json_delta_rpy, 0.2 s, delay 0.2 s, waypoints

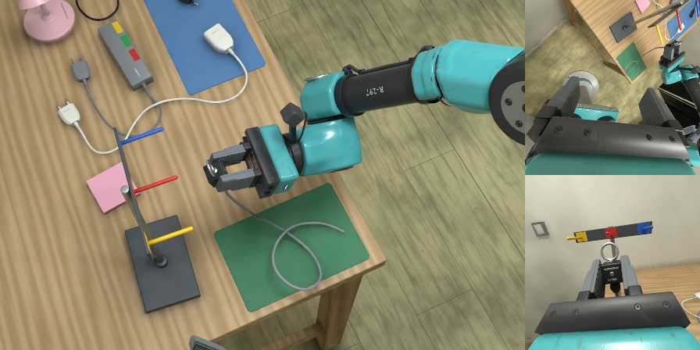R 660 -132 290, 51 81 27, 84 -54 4, 27. L 467 150 474, 38 -22 -90, 19 -93 31, 94. Camera 320 176 1288, 26 -31 -91, -80 -60 -3

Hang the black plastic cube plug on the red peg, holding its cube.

{"right": {"position": {"x": 2.8, "y": 19.6, "z": 20.0}, "rotation": {"roll": 7.7, "pitch": -2.2, "yaw": -2.9}, "grip": 0.00}, "left": {"position": {"x": -0.1, "y": 0.0, "z": 0.0}}}
